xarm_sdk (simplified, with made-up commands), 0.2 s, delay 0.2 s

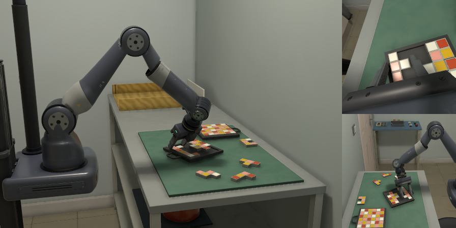R 495 101 46, -26 56 -78, 90 43 1, 56. Base. Camera 170 -1378 588, 19 94 -27, 98 -20 -1
arm.set_servo_cartesian([494.7, 101.3, 46.3, 179.4, -38.5, 115.9])
arm.set_gripper_position(432)
base.move(0.0, 0.0, 0.0)

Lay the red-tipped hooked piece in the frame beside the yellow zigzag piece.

arm.set_servo_cartesian([501.6, 88.3, 64.8, 178.3, -38.0, 112.2])
base.move(-0.2, -0.2, 0.0)
